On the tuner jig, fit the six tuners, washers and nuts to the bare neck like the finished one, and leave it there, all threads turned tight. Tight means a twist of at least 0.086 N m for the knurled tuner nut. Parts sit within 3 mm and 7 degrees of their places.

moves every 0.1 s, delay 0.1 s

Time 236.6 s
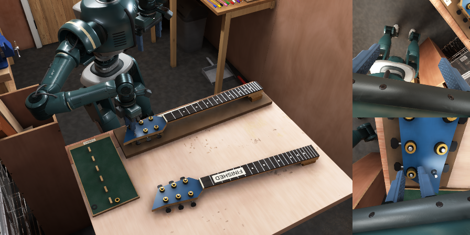C546 R455751482501600500573500432024e382710469 L473700548500600501444501417110e522662603

R500500500499438500500
R500500500499438499500
R500501501500438500500
R500500500500438500500
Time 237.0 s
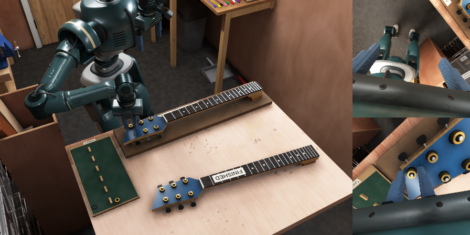C546 R455751482501600500599499514024e381709469 L473700548500600501444501417110e522662603

R500500500500438499500
R500500500500439499500
R500500500500439499500
R500500500500438500500
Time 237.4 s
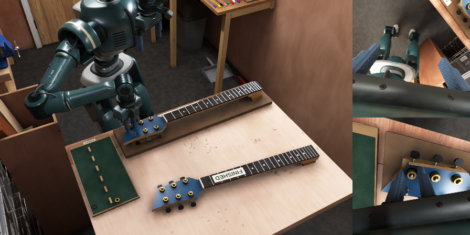C546 R454751482501600501551499586024e381710469 L473700548500600501444501417110e522662603

R500500500499438500500
R500500500499439499500
R500500500500438499500e500497500
R500500500500438500500
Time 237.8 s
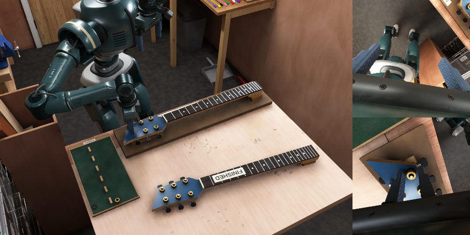C546 R455751482500600501466499594024e382710469 L473700548500600501444501417110e522662603

R500500500500438500500
R500500500500439499500
R500500500500439499500
R500500500500439500500
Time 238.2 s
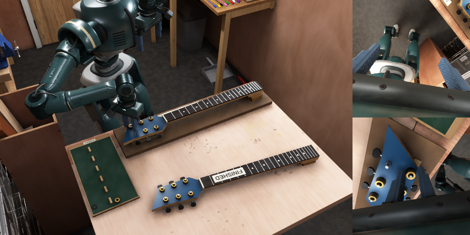C546 R455751482500600501405500532024e382709469 L473700548500600501444501417110e522662603

R500500500500438500500
R500500500500438499500
R500500500500439499500
R500500500499439500500
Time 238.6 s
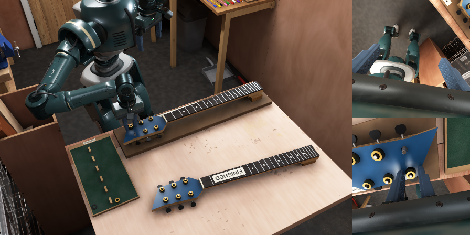C546 R454751482500600501416501446024e382710469 L473700548500600501444501417110e522662603

R500500500499438500500e499495499
R500500500500446500485
R500500500500488500500
R500500500500533500500
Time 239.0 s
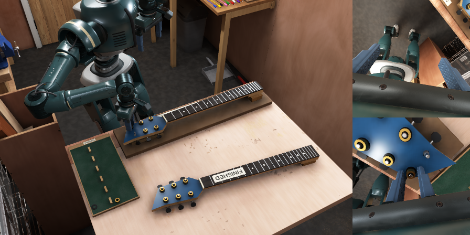C546 R454751482500600500484500401019e382708469 L473700548500600501444501417110e522662603

R500500500500557500500
R500500500500562500500
R500500499500562501494
R500500499501562501500
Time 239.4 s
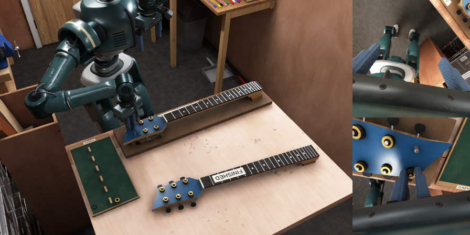C546 R455751482500600500429500430014e382709469 L473700548500600501444501417110e522662603

R499500499500561500504
R499500499500562500500
R499500499500562501500
R499500499500562501500
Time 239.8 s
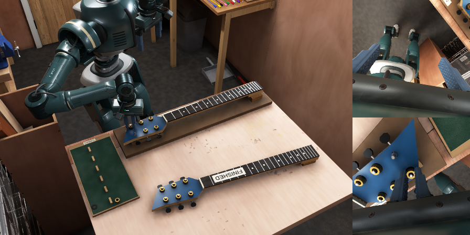C546 R455751482501600501401501511014e382709469 L473700548500600501444501417110e522662603

R499501500500562501500
R499501500500562501500e500498500
R498501500501562501500
R498501500501562501500
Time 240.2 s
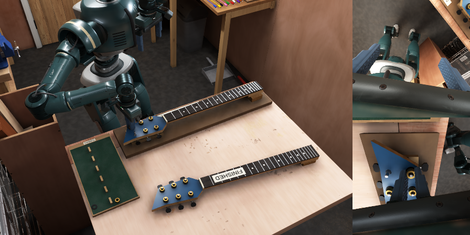C546 R455751482501600501447500585014e382710469 L473700548500600501444501417110e522662603

R498501500501562501500
R498501500501561501500
R498501500501561501500
R498501501500562502500
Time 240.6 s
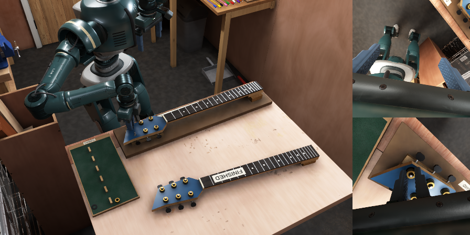C546 R455752482502600501533498595014e381710469 L473700548500600501444501417110e522662603

R499501501500562502500
R499501501501562501500
R499501501501562500500e499497500
R499501501501562501500
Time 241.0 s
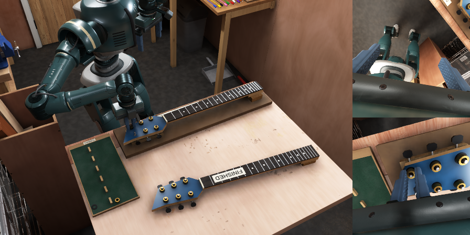C546 R455752482501600500594499534014e382710469 L473700548500600501444501417110e522662603

R499501501501561501500
R499501501501561501500
R499501501500561500500
R499501501500558501500
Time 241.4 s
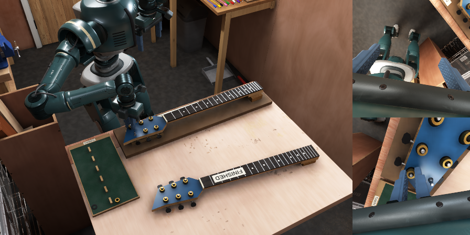C546 R455752482501600500586499448014e382710469 L473700548500600501444501417110e522662603

R500501500501537501500
R500501500501515500500
hold
hold
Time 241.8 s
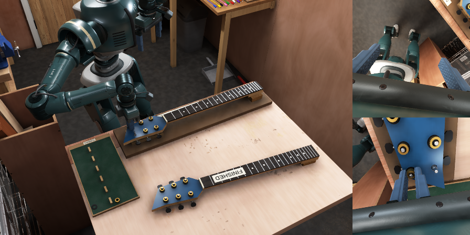C546 R455752482501600500545500411014e382710469 L473700548500600501444501417110e522662603

R500501500500475500510
R500500500500450500500
R500500500500438500500
R500500500499438500500
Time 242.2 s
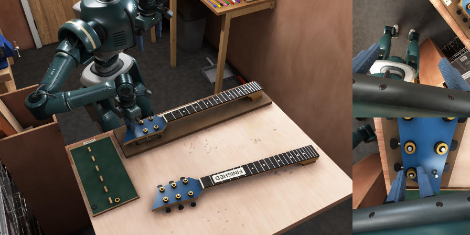C546 R454752482501600500572500431024e382710469 L473700548500600501444501417110e522662603

R500500500499438499500
R500500500499438500500e500497500
R500499500500438500500
R501499500500438500500
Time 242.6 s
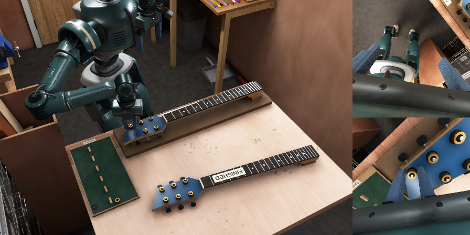C546 R454752482501600500599499513024e382710469 L473700548500600501444501417110e522662603

R500500500500438499500
R500500500499438499500
R500500500499438500500
R500500500499438500500
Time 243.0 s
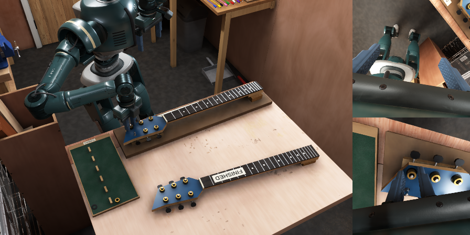C546 R454752482501600500552499586024e381710469 L473700548500600501444501417110e523661603

R500500500500438500500
R500500500500438500500
R500500500500438500500
R500500500500438499500
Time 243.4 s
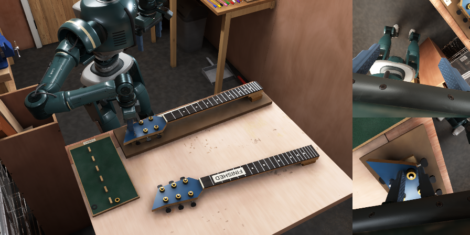C546 R454752482501600500466500594024e382710469 L473700548500600501444501417110e523661603

R500500500500438499500e499497500
R500500500499438500500
R500499500499438500500
R500500500500438500500
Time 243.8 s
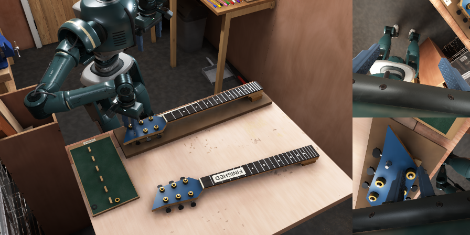C546 R454752482501600500405501532024e381709469 L473700548500600501444501417110e522662603

R500500500500438500500
R500500500499438500500
R500500500499438500500
R500500500500438500500
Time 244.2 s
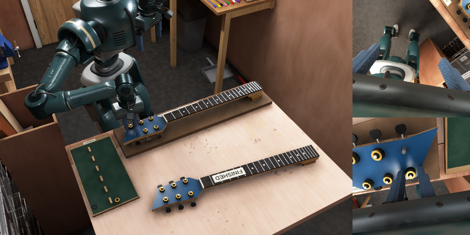C546 R454752482501600500416501446024e382709469 L473700548500600501444501417110e522661603

R500500500500438500500
R500500500500447499485
R500500500500488500500e498495499
R500500500500533500500
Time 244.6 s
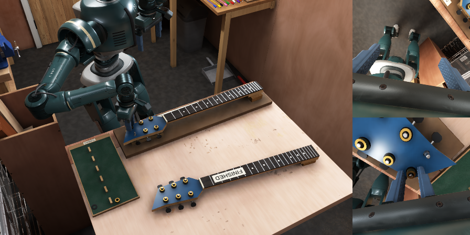C546 R455752482501600501485501401024e382709469 L473700548500600501444501417110e522661603

R500499500500557500500
R500500500500562500500
R500500499501562500494
R500500499501562500504
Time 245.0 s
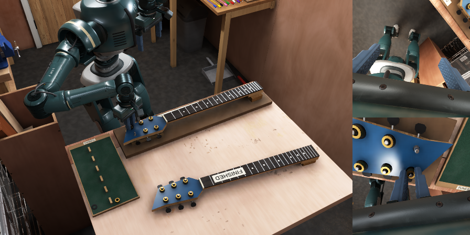C546 R455752482501600500429501430014e381709469 L473700548500600501444501417110e522662603

R500500499501562500500
R500500499500562501500
R499500499500562501500
R499500499500562500500
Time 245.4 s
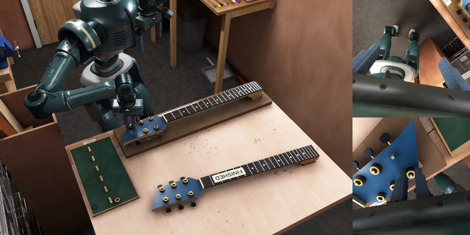C546 R455752482501600501401501511014e381709469 L473700548500600501444501417110e522662603

R499500499500562500500
R499500499500562501500
R499500499501562501500e501499500
R499500500500562501500
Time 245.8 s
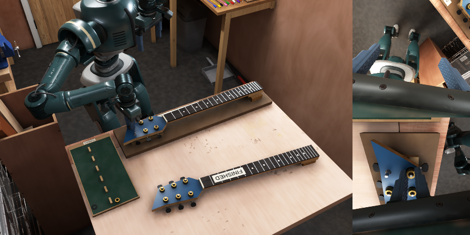C546 R455752482501600500446500584014e382710469 L473700548500600501444501417110e522662603

R498500500500562501500
R498500500500562500500
R498500500501562500500
R498500500501561501500
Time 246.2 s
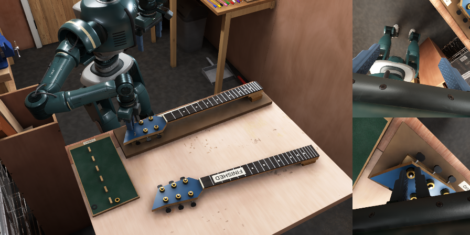C546 R455752482502600500532500595014e381710469 L473700548500600501444501417110e522662603

R499500500501561501500e500497499
R499500501500562501500
R499500501500562501500
R499500501501562501500
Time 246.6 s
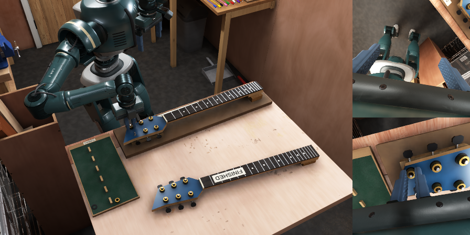C546 R455752482501600500594499535014e381709469 L473700548500600501444501417110e522662603

R499500501501561500500
R499500501501561500500
R499500501501562500500
R500500501501558500500
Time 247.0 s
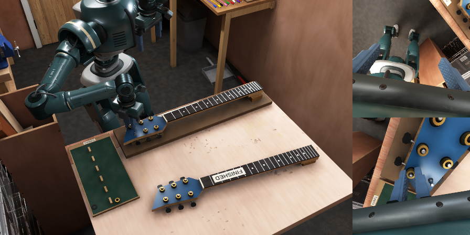C546 R455752482501600500586499449014e382710469 L473700548500600501444501417110e522662603

R500500500501537500500
R500500500500514500500
R500500500500503500500
hold
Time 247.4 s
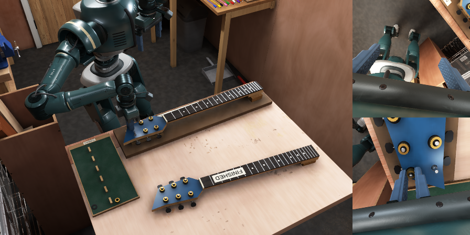C546 R454752482501600500546500411014e382710469 L473700548500600501444501417110e522662603

hold
R500500500500475500510
R500500500500450500500
R500500500500439500500
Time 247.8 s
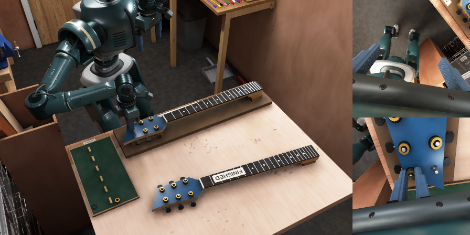C546 R454752482501600500556500417015e382710469 L473700548500600501444501417110e522662603

R500500500500439499500
R500500500500439499500
R500499500499439500500e499495499
R500499500499439500500
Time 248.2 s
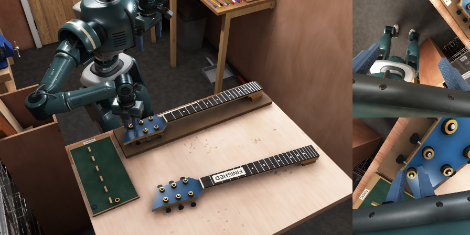C546 R454752482501600501600499491024e382710469 L473700548500600501444501417110e522662603

R500500500500439500500
R500501500500438500500
R500500500500439499500
R500499500500439499500
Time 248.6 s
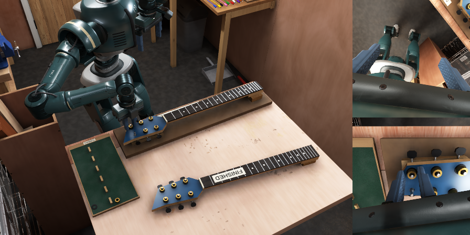C546 R454752482500600500570500571024e382709469 L473700548500600501444501417110e522662603

R500500500500439500500
R500500500499438500500
R500500500499439500500
R500500500500439500500
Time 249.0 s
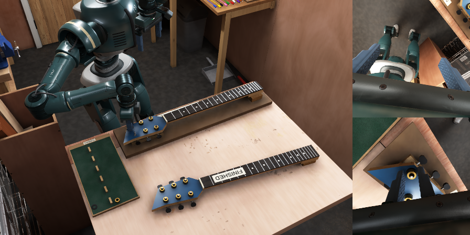C546 R455752482500600500489500599024e382710469 L473700548500600501444501417110e522662603

R500500500500439500500
R500500500500439499500
R500500500500439499500
R500500500500439500500e501497500
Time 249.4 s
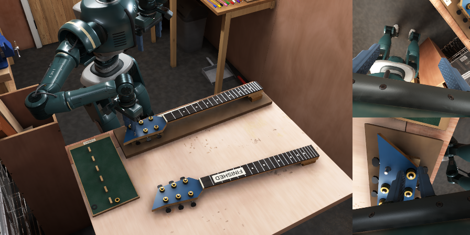C546 R454752482501600500416500555024e382710469 L473700548500600501444501417110e522662603

R500499500500439500500
R500499500500438500500
R500500500500447500485
R500500500500487500500
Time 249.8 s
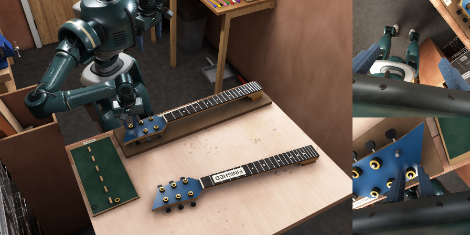C546 R454751482500600501405501470024e382709469 L473700548500600501444501417110e522662603

R500500500500531500500
R499501500500554500500
R499501500500558500500
R499500500500559501494
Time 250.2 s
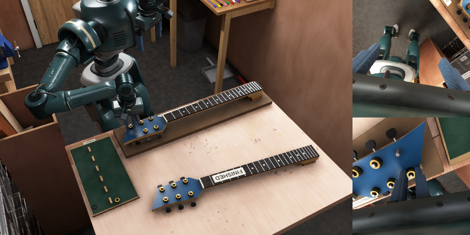C546 R455751482501600500400501490014e382709469 L473700548500600501444501417110e522662603

R499501500500558501500
R499501500500558501504e500496499
R499501500500559500500
R499501500501559500500
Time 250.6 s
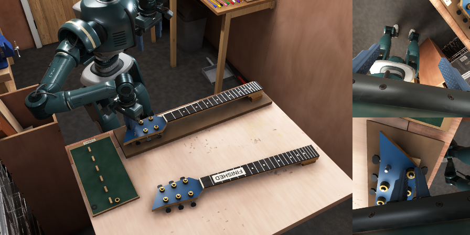C546 R455751482501600500426500568014e382709469 L473700548500600501444501417110e522662603

R499501500501559500500
R499501500501559501500
R499501500500559501500
R499501500500559501500
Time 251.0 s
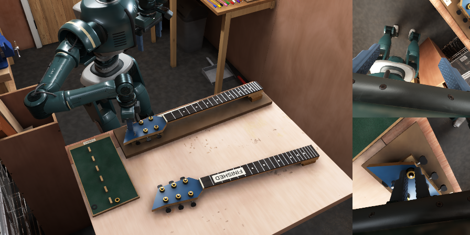C546 R455751482501600501502499600014e381709469 L473700548500600501444500417110e522662603

R499501500500557501500
R499501500501548500500
R499501500501537500500
R500500500500497500500
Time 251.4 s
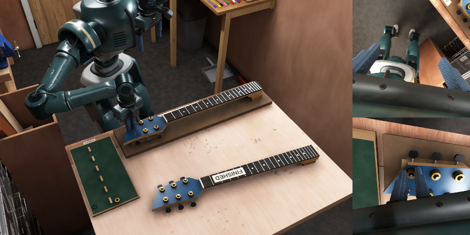C546 R455752482501600500573499569014e382710469 L473700548500600501444501417110e522662603

hold
hold
hold
hold
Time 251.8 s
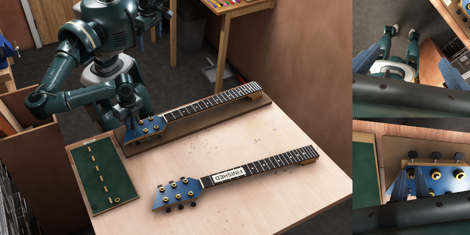C546 R455752482501600500571499570014e382710469 L473700548500600501444501417110e522662603

R500500500500505500500
R500500500500509500500
R500500500500510500500
R500500500500509500500
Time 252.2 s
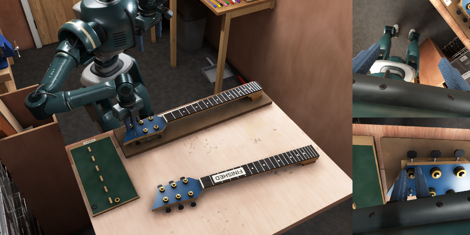C546 R455752482501600500576499565014e382710469 L473700548500600501444501417110e522662603

R500500500500507500500
R500500500500505500500
hold
hold
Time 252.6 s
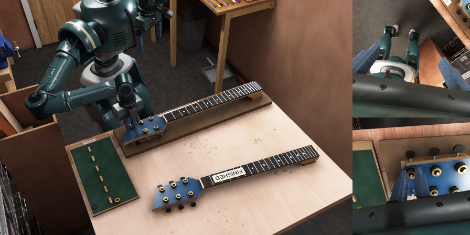C546 R455752482501600500581499558014e382710469 L473700548500600501444501417110e522662603

R500500500500501500510
hold
hold
hold
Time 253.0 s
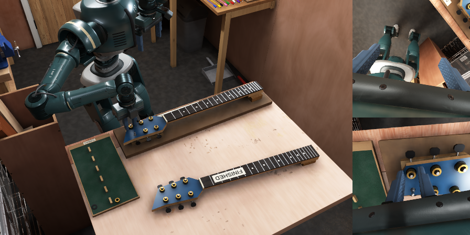C546 R455752482501600500582499558024e382710469 L473700548500600501444501417110e522662603

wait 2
R499493498
R499486495500500500507
R497484488
R494488481
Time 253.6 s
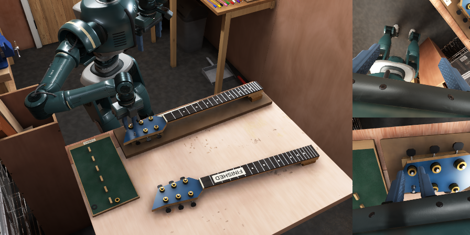C546 R454749481501600500582499558024e382709469 L473700548500600501444501417110e522662603

R491493472
R488498463
R486501455
R484502449
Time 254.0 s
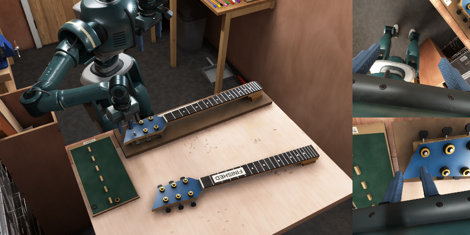C546 R451745470501600501582499558031e378707470 L473700548500600501444501417110e522662603

R483501446
R483501445499499501500
R483501446
R483501446
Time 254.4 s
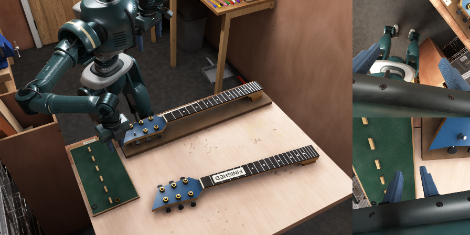C546 R444746448501600501582499558031e374705471 L473700548500600501444501417110e522662603

R483501446
R484501446
R485501448
R486501450
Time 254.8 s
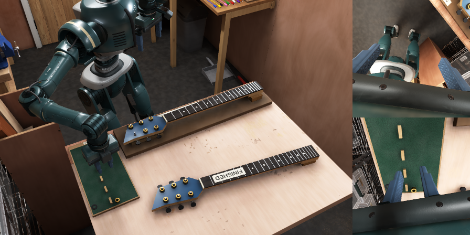C546 R437746425501600501581499558031e379707470 L473700548500600501444501417110e522662603

R487504456499500501500
R489508463
R492518472
R495526480
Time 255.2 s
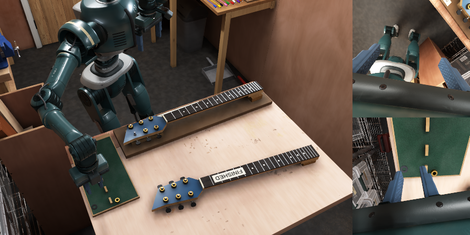C546 R431748407501600501581499558031e390707467 L473700548500600501444501417110e522662603

R497526488
R499520495
R501511499
hold
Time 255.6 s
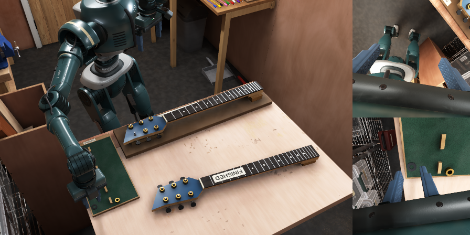C546 R430758401501600500581499558031e395709467 L473700548500600501444501417110e522662603

hold
hold
hold
R499506501501499500500
R499511501
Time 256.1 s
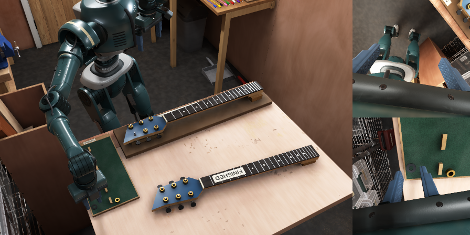C546 R430759401501600500581500558031e395710467 L473700548500600501444501417110e522662603

R500514501
R500512500
R500507500
hold
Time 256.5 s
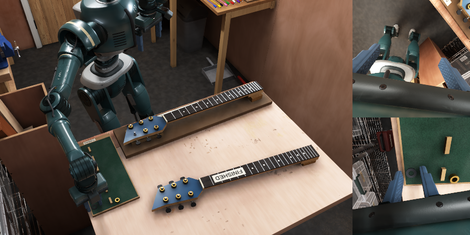C546 R430764401501600501581499559031e395711467 L473700548500600501444501417110e522662603

hold
R500501500500500501478
hold
hold
